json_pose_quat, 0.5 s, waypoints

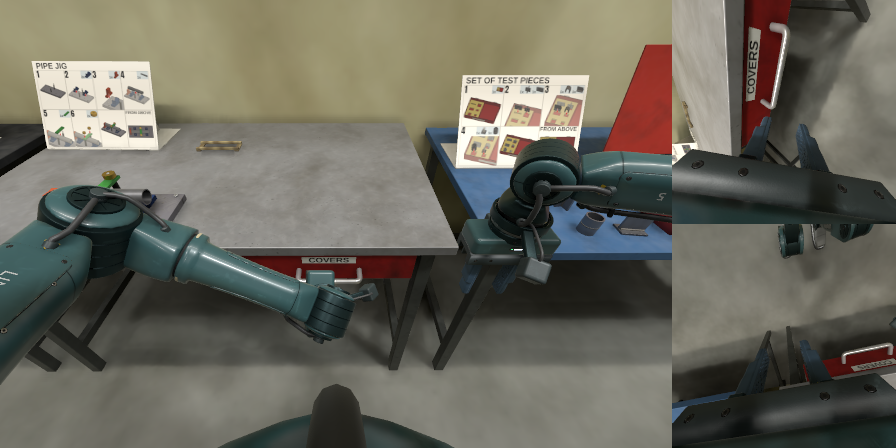R 402 -236 950, 0 0 -100, 0 100 0, 44. L 473 48 813, 64 19 -75, -76 0 -65, 36. Base. Head 0 41. Camera 113 0 1333, 75 0 -66, 0 -100 0
{"right": {"position": [0.402, -0.236, 0.950], "rotation": [0.001, 0.002, 1.000, 0.002], "gripper": 0.044}, "left": {"position": [0.473, 0.048, 0.813], "rotation": [0.307, -0.682, 0.639, -0.181], "gripper": 0.036}, "base": [0.000, 0.000, 0.000], "head": [0.001, 0.722]}

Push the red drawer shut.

{"done": true}
